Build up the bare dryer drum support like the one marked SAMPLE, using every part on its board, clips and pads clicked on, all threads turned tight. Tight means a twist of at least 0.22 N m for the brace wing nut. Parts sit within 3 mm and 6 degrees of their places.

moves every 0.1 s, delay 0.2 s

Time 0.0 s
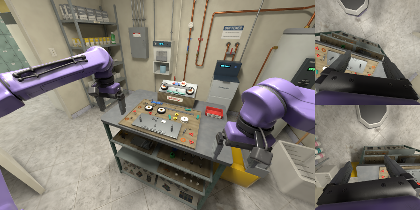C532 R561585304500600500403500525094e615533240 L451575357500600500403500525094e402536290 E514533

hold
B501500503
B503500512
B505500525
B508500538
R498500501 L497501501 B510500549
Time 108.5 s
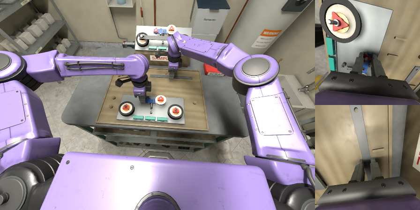C561 R523634377500600500507500600021e569560309 L484627331500600498505502600026e405556306 E504561

R500435499 L499489500
R500428499 L494480499
R500425499 L478472496
R499424498 L460469494e465493473
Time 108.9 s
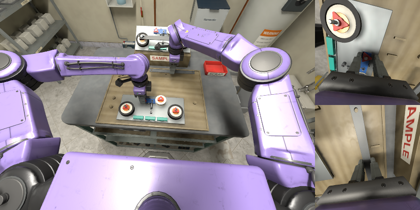C561 R523620377500600501506499600021e569553307 L484627331500600498505502600036e405556306 E504561

R498423498 L441471491e452500461
R496428494 L429475490e445506451
R489452479 L423478489e445511444
R482480460 L422480488e449517440
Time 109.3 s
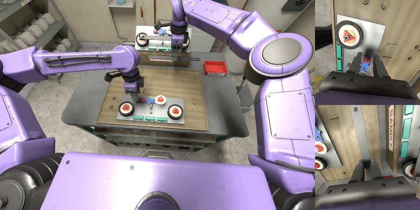C561 R523596377500600501507499600021e566543304 L474618330500600498505502600036e396553299 E504561

R476506446e530477485 L426482488
R473519438 L432483488
R471526436499500500500 L444487490
R470528435 L457490493
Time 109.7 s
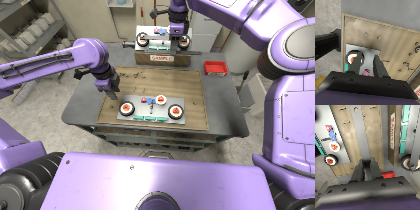C561 R519586368501600501507499600021e569535300 L450611327501600498505502600036e380557281 E504561

R470529435 L473495496
R471529436
R471530436
R471529436
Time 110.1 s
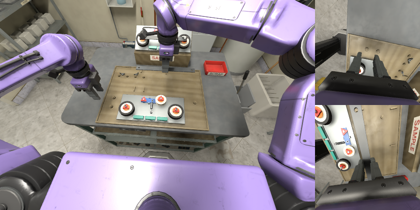C561 R510594348501600501507499600021e576532297 L435607324501600498505502600036e373562269 E504561

R472528438
R474526442
R479522452
R484517464
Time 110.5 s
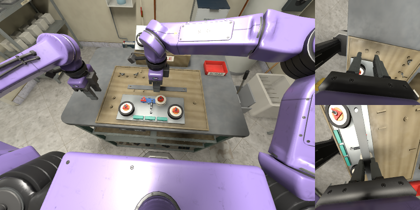C561 R500604328501600501507499600021e577532297 L433607324500600498505502600036e373563268 E504561

R490510478
hold
hold
hold
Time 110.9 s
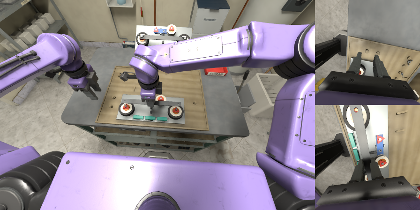C561 R495610315501600500507500600021e574533299 L433607324500600498505502600036e373563268 E504561

hold
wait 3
R500505499 L505502508500498500492
R500509499500501500500 L512506518500495500500
R500513499 L521511533500489500500
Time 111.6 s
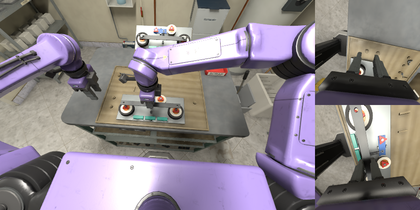C561 R494610314501600500507500600021e574534299 L433607324500600498505502600036e373563268 E504561

R500513500 L530515546500483500500
R500514500 L537518557501477500500
R500515500 L541521563502472500500e542485558
L543522566502468500500e547490557
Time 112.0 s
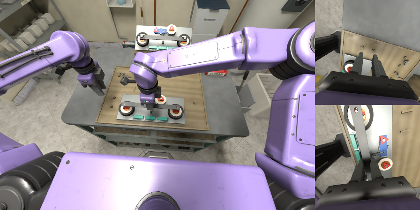C561 R494614314501600500507500600021e573535300 L438609332500600497495503600028e377559277 E504561

R501507499 L544523567502466500500e552496555
R500502500 L545523568502466500500
R500501500500500500510 L545522567503467500500
R500500500500500500500 L543521563503471500500
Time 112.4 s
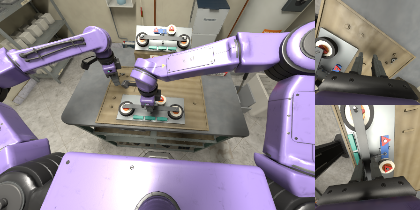C561 R494618314501600500507500600021e573537301 L451616352500600497464503593028e391555295 E504561

R501499499 L538519558503476500500e560512534
R505491499 L531515547502484500500
R512483499500499500500 L524511536502490500500
R531479498500496500500 L515507522
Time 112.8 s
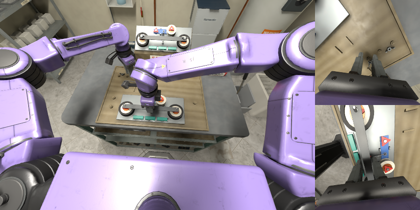C561 R494618314500600500507500600031e573537301 L464623373500600498436501577028e411556309 E504561

R551481496500493500500
R569485494500489500500e564490471
R579490493500486500500
R584494493499483500500
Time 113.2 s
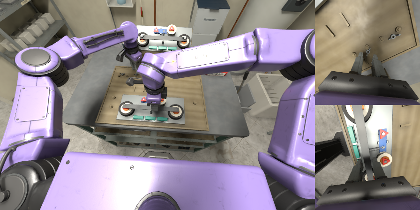C561 R502613313500600500504500600031e581534298 L470626382500600499430500571028e422559314 E504561

R585497493499482499500
R586498493499481499500
R586499492500481499500
R586498492500481499500
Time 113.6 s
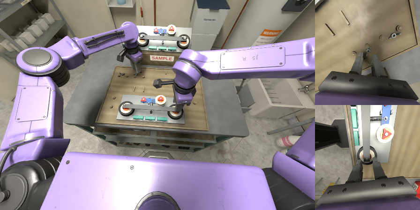C561 R527610312499600501488499599031e604534285 L470626382500600500429500571028e422559314 E504561

R586499492500482499500
R581499492499484499500
R574499493499487498500
R560500494499491498500
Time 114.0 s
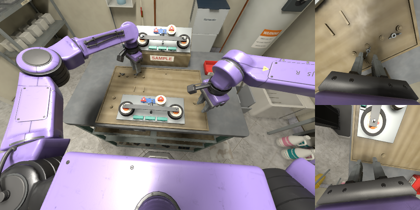C561 R554609310499600501468499595031e625541265 L470626382500600500429500571028e422559314 E504561

R546500496
R528500497499497499500
hold
R506500499
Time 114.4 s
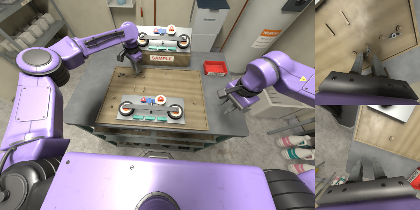C561 R575609309499600501457499590031e634554248 L470626382500600500429500571028e422559314 E504561

hold
hold
hold
L499507500
